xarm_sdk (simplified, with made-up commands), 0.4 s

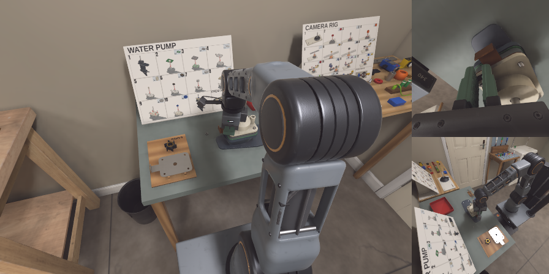R 450 -47 96, 0 0 -100, 92 -39 0, 10. Base. Head -14 49. Camera 16 147 590, 64 -16 -75, -25 -97 0
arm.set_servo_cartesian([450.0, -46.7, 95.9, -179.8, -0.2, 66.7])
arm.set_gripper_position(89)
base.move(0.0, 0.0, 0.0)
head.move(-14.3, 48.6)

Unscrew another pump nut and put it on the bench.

arm.set_servo_cartesian([444.9, -46.3, 96.8, -179.9, -0.1, 85.3])
arm.set_gripper_position(1)
